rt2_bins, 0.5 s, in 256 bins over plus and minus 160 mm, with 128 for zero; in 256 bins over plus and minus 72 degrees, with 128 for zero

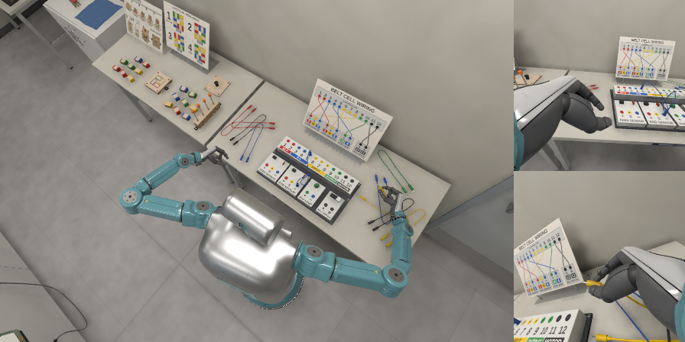R 542 -439 966, 42 84 -34, 89 -45 0, 1, tips 15 35 124, 16 59 125, 6 45 64. L 377 323 1060, 6 -71 -71, -100 -9 0, 9, tips 15 -29 125, 15 -64 126, 6 -44 75. Base. Camera -71 -246 2387, 31 27 -91, 41 -90 -13

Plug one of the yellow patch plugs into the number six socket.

0 117 113 211 134 126 108 255 128 132 127 128 126 127 128 128 128 128 128 128 128 128 128 230 128 128 128 128 128 128 128 128 128 128 128 128
